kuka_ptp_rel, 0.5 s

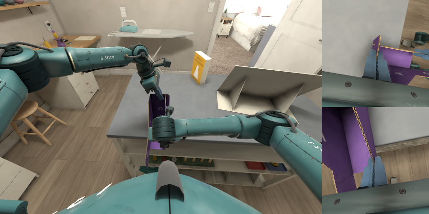R joints 66 16 -91 113 -139 97 -86, 393 -1 71, 42 -4 -90, 1 -100 4, 1. L joints 96 22 -102 74 -65 64 -46, 543 25 176, 0 -40 -92, -100 3 -1, 1. Torso joints 427. Base. Head 3 45. Camera 109 4 538, 71 4 -70, 5 -100 0

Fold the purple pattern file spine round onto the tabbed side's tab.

R: PTP_REL {A1 0.11, A2 -0.06, A3 -0.17, A4 0.08, A5 -0.05, A6 0.08, A7 0.07}
R: GRIP(18.1)
L: PTP_REL {A1 0.10, A2 0.28, A3 -0.06, A4 0.57, A5 -0.11, A6 -0.16, A7 0.26}
L: GRIP(0.0)
